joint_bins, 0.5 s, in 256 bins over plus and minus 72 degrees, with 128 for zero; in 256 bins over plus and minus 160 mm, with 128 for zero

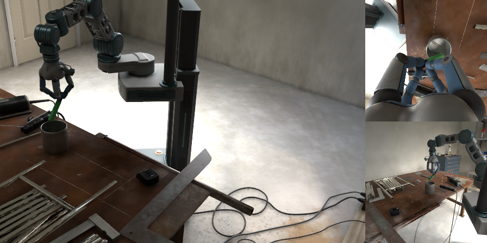R joints -15 -44 29 77 -6 79 59, 428 409 235, -6 -7 -100, 99 9 -7, 11, tips 0 -18 155, 11 0 152, 0 12 152, -22 0 156. Torso joints 537. Camera 235 1926 1002, -18 -84 -50, -98 17 7

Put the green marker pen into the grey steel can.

125 132 142 124 131 121 124 0 128 128 128 128 128 128 128 128 128 128 128 128 128
